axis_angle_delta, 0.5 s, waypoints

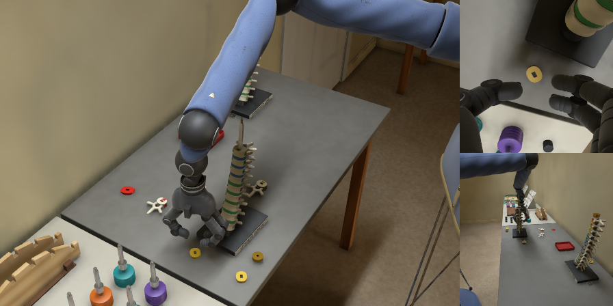R 795 60 63, 0 0 -100, -98 19 0, 35, tips 0 -29 158, 15 28 160, -15 28 160. Base. Camera 597 1093 1183, 8 -78 -62, -99 -11 0

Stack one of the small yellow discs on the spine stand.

position: 0.5 0.0 -6.2; rotation: 0.29 -0.96 -0.02 0.5; gripper: 3.5; thumb: 0.0 0.0 0.0; index: 0.0 0.0 0.0; middle: 0.0 0.0 0.0
base: 0.0 0.0 0.0
